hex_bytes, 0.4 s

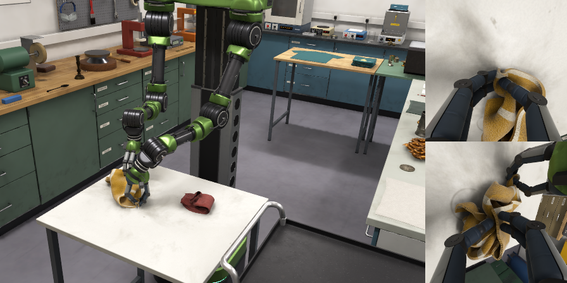R -316 846 1529, -9 79 -61, -11 -61 -78, 9, tips 0 -13 144, 12 12 146, -12 14 146. L -258 903 1406, 0 100 0, -97 0 -26, 0, tips 0 12 144, 12 -4 146, -12 -4 146. Base. Camera 1045, 2 41 91, 100 -4 0

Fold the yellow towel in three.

7FF80C7F37EC80B809EB08007EF80F800815802800819815800800800800800800FFF800800800800800800800800800800800800
